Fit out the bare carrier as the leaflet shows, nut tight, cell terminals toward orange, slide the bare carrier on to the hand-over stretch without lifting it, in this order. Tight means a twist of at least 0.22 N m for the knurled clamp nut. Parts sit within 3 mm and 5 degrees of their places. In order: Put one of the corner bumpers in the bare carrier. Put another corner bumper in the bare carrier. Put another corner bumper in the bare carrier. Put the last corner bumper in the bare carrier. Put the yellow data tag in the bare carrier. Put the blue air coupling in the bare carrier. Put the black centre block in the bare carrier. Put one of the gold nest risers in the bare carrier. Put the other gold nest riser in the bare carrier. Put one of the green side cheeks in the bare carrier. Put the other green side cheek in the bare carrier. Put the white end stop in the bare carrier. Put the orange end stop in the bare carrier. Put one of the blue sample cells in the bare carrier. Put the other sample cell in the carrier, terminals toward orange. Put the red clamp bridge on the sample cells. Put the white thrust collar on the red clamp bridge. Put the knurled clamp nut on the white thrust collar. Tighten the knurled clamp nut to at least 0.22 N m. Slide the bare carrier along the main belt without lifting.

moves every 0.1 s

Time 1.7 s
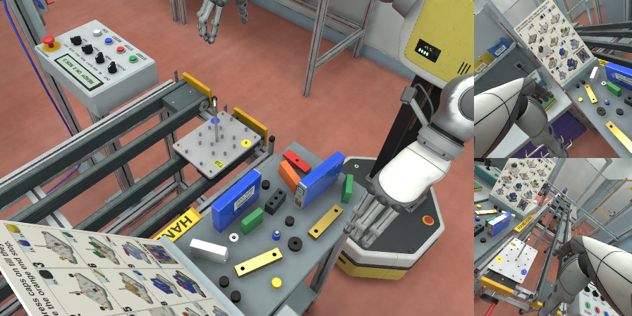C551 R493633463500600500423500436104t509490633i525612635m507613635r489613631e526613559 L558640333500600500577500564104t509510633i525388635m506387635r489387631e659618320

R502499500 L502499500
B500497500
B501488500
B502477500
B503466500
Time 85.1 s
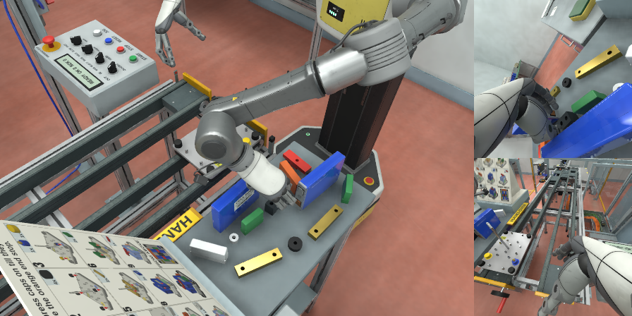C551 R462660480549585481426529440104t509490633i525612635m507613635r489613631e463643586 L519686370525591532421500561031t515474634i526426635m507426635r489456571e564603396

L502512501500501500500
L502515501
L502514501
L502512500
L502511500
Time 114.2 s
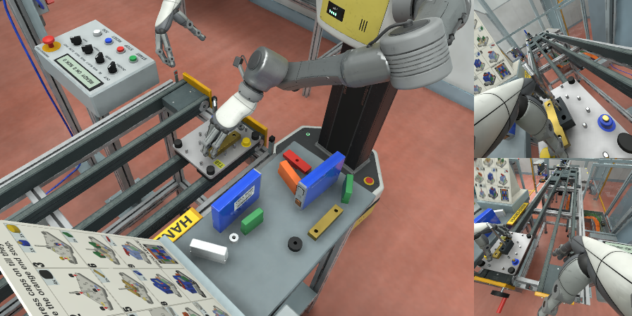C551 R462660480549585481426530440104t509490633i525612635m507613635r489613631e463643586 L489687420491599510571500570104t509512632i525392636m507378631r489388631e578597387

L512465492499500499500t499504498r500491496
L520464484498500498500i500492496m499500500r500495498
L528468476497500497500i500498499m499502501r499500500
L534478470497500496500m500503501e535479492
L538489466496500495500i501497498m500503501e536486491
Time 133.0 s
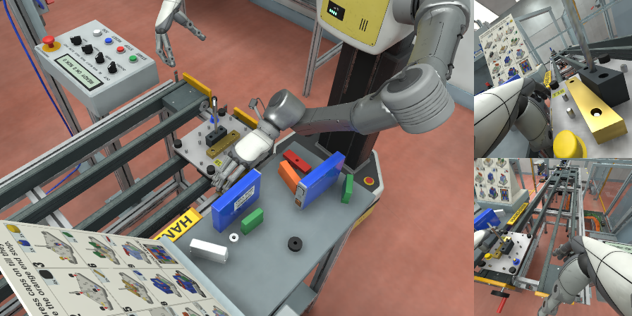C551 R462660480549585481426529440104t509490633i525612635m507613635r489613631e463643586 L494705399469594484558533574104t508515630i525381631m507381632r489381628e584619381

L491499489
L492499488
L493499489e497498501
L495499489t500500501
L497498490t500501500
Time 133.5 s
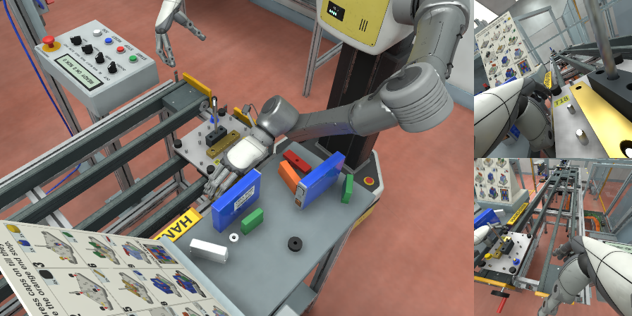C551 R462660480549585481426529440104t509490633i525612635m507613635r489613631e463643586 L489705393469594484558532575104t508516630i525381631m507381632r489381628e583618381

L499499491
L500499493t500499500
L500499495
hold
hold
L501499500
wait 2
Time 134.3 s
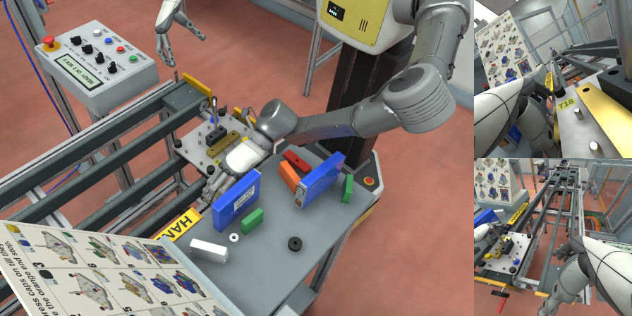C551 R462660480549585481426529440104t509490633i525612635m507613635r489613631e463643586 L489705391469594484558533574104t508516629i525381631m507381632r489381628e584618381

L501498501501502498500t500498501
L501498502502505497500
L500498503503506494500
L498500502503506491500t500500499
L496502502503506489500t500501499e489484506
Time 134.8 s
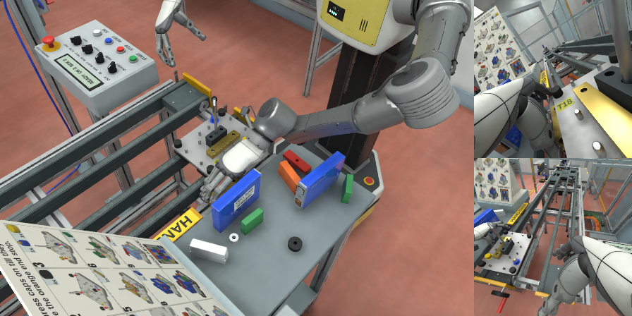C551 R462660480549585481426529440104t509490633i525612635m507613635r489613631e463643586 L488705392476597489567524571104t508515630i525381631m507381632r489381628e584614381

L496504502504505488500e483483510
L497505501504503488500t500501500
L498505501503502488500
L499504499502501490500
L500504500502501493500
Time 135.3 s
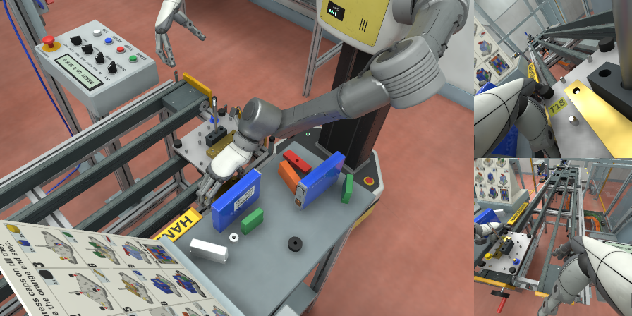C551 R462660480549585481426529440104t509490633i525612635m507613635r489613631e463643586 L487708393497600496574505567104t508516630i525381631m507381632r489381628e576606386

L501503500501500496500
L501502500
L501500500500500500500
hold
hold
Lt500499501i500502501m500503501r500501501
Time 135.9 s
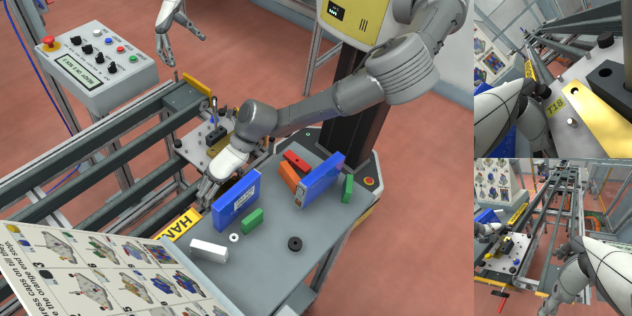C551 R462660480549585481426529440104t509490633i525612635m507613635r489613631e463643586 L487710393501600497574501567104t508516630i525381631m507381632r489381628e575606387

Lt500495503i500505503m500506503r500504503
Lt501492504i500508504m500509503r500508503
Lt501490503i500511503m500510502r500510503
Lt500496501i500502500m500499499r500506501
Lt500487503i499502501m500501500
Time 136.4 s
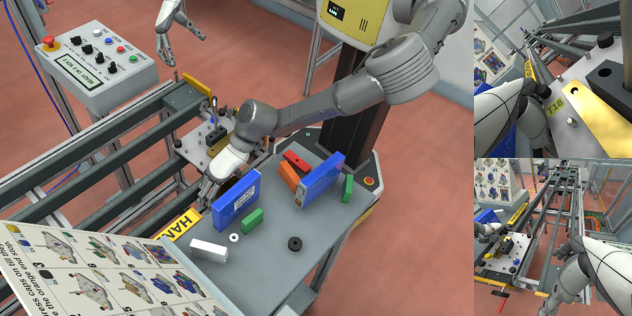C551 R462660480549585481426529440104t509490633i525612635m507613635r489613631e463643586 L487710393501600497574501567104t509512632i526390635m506387634r489390631e575606387

Lt500478503i499505501m500505500
Lt500475503i499512503m500509501r500504501
Lt499478503m500511501r501505501
Lt499477503i499510502m500521502r501506501
Lt498478503i499506501m500523502
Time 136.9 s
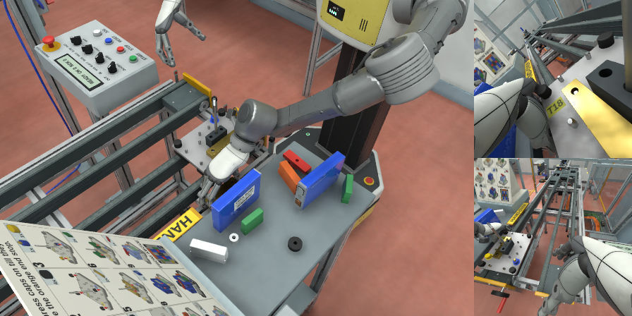C551 R462660480549585481426529440104t509490633i525612635m507613635r489613631e463643586 L487709393501600498574501567097t510504634i526400638m506383634r488394632e575606387

Lt498477503
Lt498477502i499502500
Lt498476502
L502498500t497476502m500521502
L502496500t497477502
L501494500t496478502
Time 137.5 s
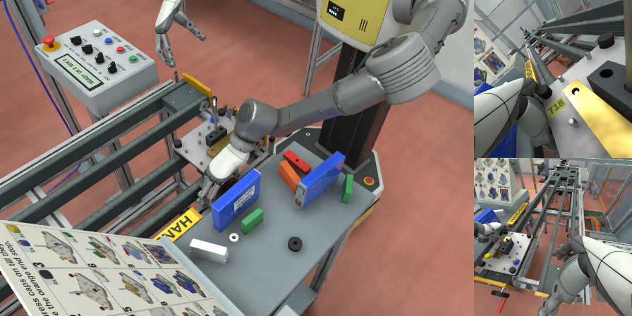C551 R462660480549585481426530440104t509490633i525612635m507613635r489613631e463643586 L487709393501600498574501567096t510504635i526401638m506383634r488395632e575606387

L501492500t496478501m501523501r502502500
L501492500t496478501
L501494500t495478501i499501500
L501495500t495478502m500523502
Lt495478502r501502500
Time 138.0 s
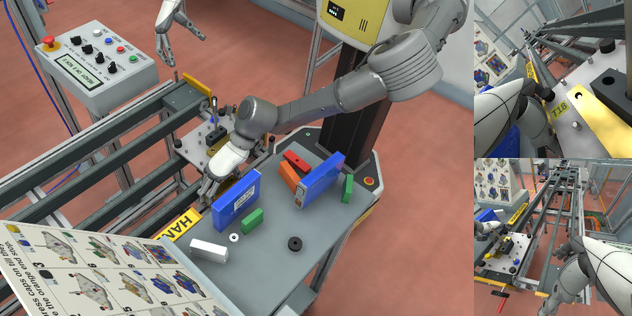C551 R462660480549585481426529440104t509490633i525612635m507613635r489613631e463642586 L487707393501600498574501567096t510504634i526401638m507384635r489396632e575604387

Lt495478502
Lt495477501
L502497500t494477501i499500500
L501492500500500499500t494477501e498492503
L501484499t494478501r501502500e496487505
L500475499t494478501e500482504
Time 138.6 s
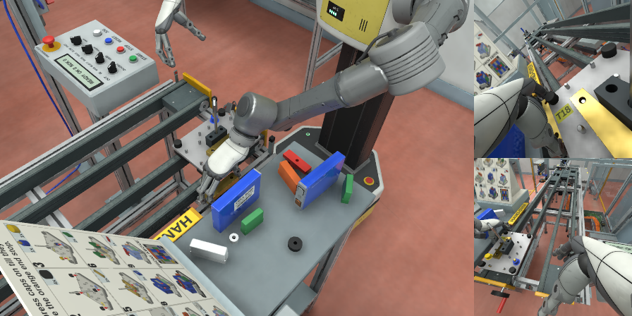C551 R462660480549585481426530440104t509490633i525612635m507613635r489613631e463643586 L487703392502600498574500567095t510504634i526401638m507384635r489397632e575601388

L500467498t493478501e504478503
L498461496t493478501m500523501e503472506
L495458497500500499500t493478501
L487460502499499499500t493478501
L479466509498499498500t493478501
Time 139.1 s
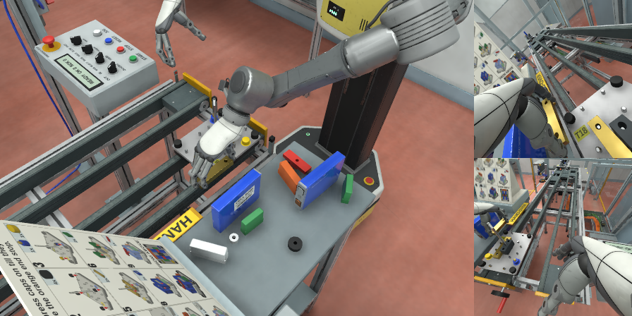C551 R462660480549585481426529440104t509490633i525612635m507613635r489613631e463643586 L482683392502600497574500568095t510504634i526401638m506384635r489397632e576587392

L472478517497499497500t492478501e469489527
L468489524496498497500t492478501i499499500e462498531
L468495530497498498500t492478501r502502500e462505531
L472497533497499498500t492478501e465507531
L478499536497499498500t491478501e468507531
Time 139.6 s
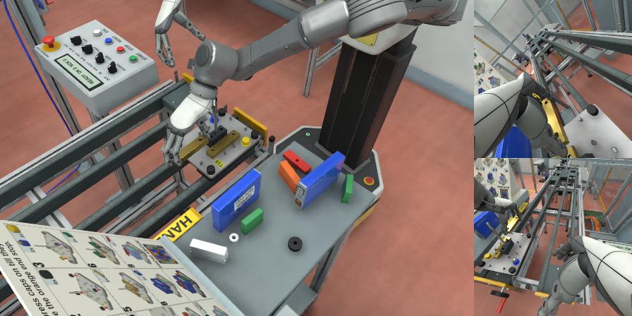C551 R462660480549585481426530440104t509490633i525612635m507613635r489613631e463643586 L466680406508599492572499570096t510504634i526401638m507384635r489397632e560584407

L486500539497499499500t491478501r501501500e473505529
L499500540498499499500t491478501m501524502e483500522
L512500538t491478501e491496515
L522500532t490478501e499492507
L527499524t490478501m500523501e503492501
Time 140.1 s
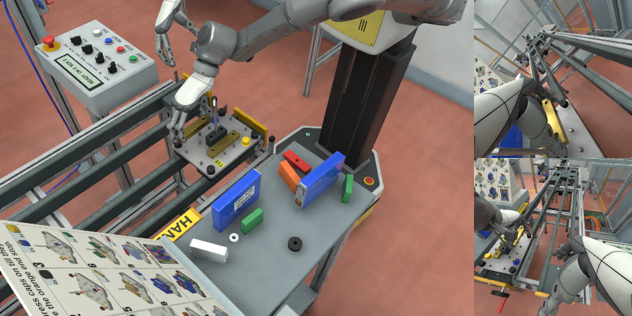C551 R462660480549585481426530440104t509490633i525612635m507613635r489613631e463643586 L470681426509599490571500570096t510504634i526401638m507384635r489397632e553582417

L525499516t490478501e504493499
L520500511t490478501
L515499507t490478501
L511498504t490478501
L506498502t490478501
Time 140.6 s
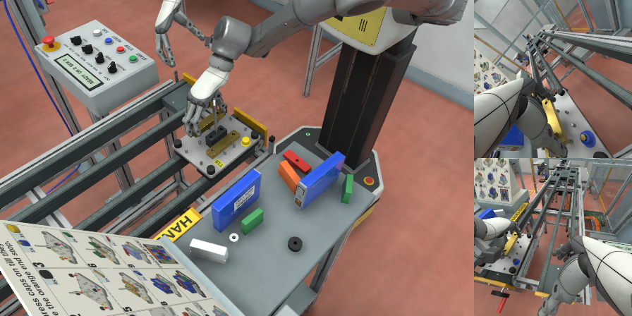C551 R462660480549585481426530440104t509490633i525612635m507613635r489613631e463643586 L478681430509599490571500570096t510504634i526401638m507384635r489397632e555579416

Lt489478501r502501500
Lt489478501
Lt489478501
L502499500t489478501
L503500500499501500500t489478501
L505502499498501500500t489478501
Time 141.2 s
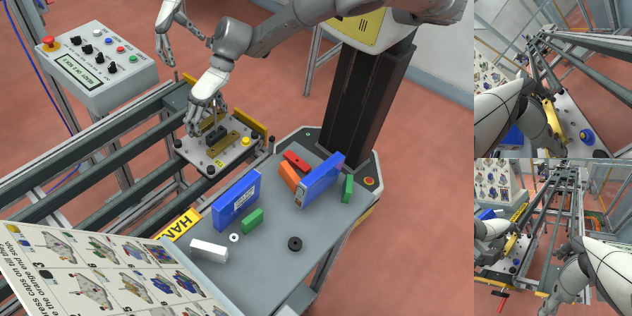C551 R462660480549585481426530440104t509490633i525612635m507613635r489613631e463643586 L478682430510599489572500570096t510504634i526401638m507384635r489397632e555579416

L504503499t488478501
L502504500499500500500t488478501
L502504500t488478501m500524502
L502503500t488478501
L502503500t488478501
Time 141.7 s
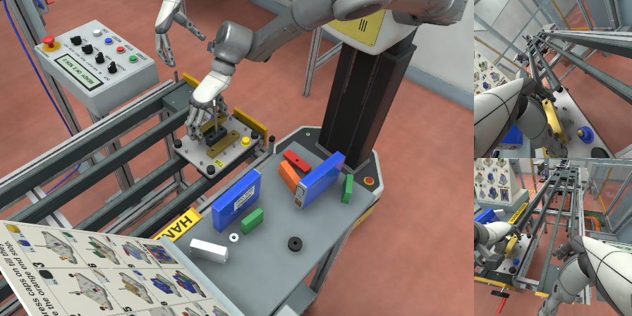C551 R462660480549585481426530440104t509490633i525612635m507613635r489613631e463643586 L479685430510599488572501570096t510505634i526401638m507384635r489398632e554581415

L501504500t488478501m500523501
L501504500t488478501
L501504500t488478501
L502503500t488478501
L502503501t488478501
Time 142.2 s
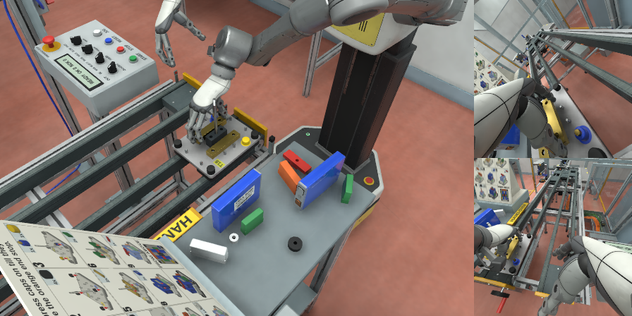C551 R462660480549585481426530440104t509490633i525612635m507613635r489613631e463643586 L479688430510599488572501570096t510505634i526401638m507384635r489398632e553583415

L502504501t488478501e496505502
L502504500t488478501e496505502
L502504500t488478501e497505501
L502504500t488478501e497506501
L502504500t488478501m500522501e497507500
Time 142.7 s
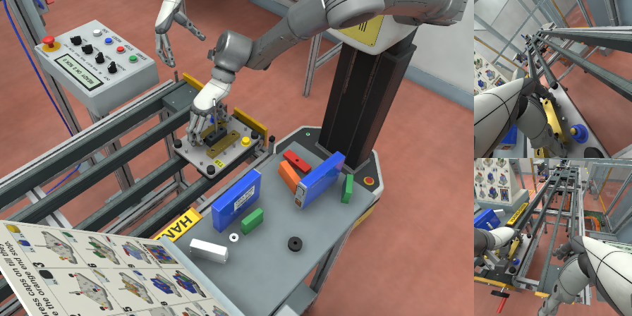C551 R462660480549585481426530440104t509490633i525612635m507613635r489613631e463643586 L479691430510599488572501570096t510505634i526401638m507384635r489398632e552585416

L502504500t488478501e497506500
L502503500t488478501m500523501e497506501
L502504500t488478501m500524501e497506501
Lt488478501m500523501
Lt488478501
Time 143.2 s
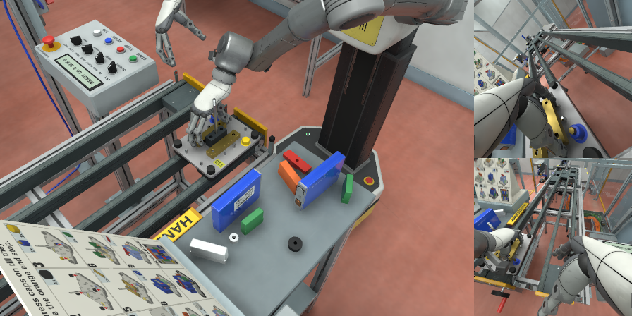C551 R462660480549585481426529440104t509490633i525612635m507613635r489613631e463643586 L479692430509599487572503570096t510505634i526401638m507384635r489398632e552586415

L501499500t488478501
Lt488478501i499499500
L501499500500500500500t488478501
L502499500500500500500t488477501m500524501
Lt488477501
Lt488478501m500523501
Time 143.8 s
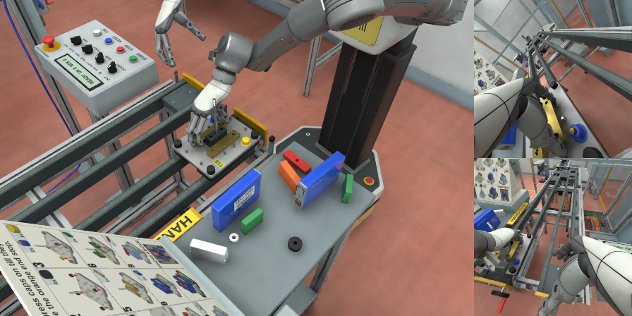C551 R462660480549585481426529440104t509490633i525612635m507613635r489613631e463643586 L479692430509599488572502570096t510505634i526401638m507384635r489398632e552586415

L502499500501500499500t493488501m500512501r501500500
L502498500t499499500i500499500m500501500r501500500
Lt500501500m500499500r500499500
L501498500i500499500
Lt500501500i500499500m500500499r500498500
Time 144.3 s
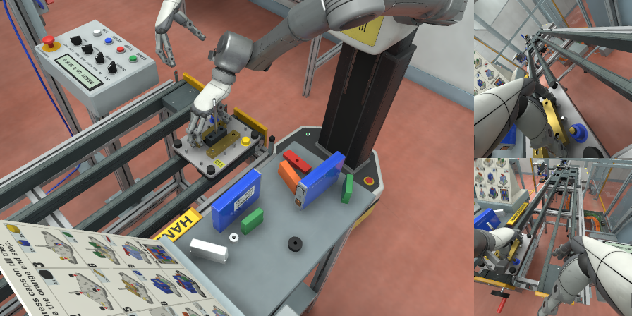C551 R462660480549585481426529440104t509490633i525612635m507613635r489613631e463643586 L479691430510599489572501570099t509507634i527401638m507382635r489397632e552586415

Lt500501500i500498500m500500499
L502496500t499504499i499495498m500496497r501494500
L501490499501500499500t499507498i499487496m500496496r501490499
L502481498502500498500t499506498i498483494m499498497r500485497
L503471496i498481492m499501499r499491497
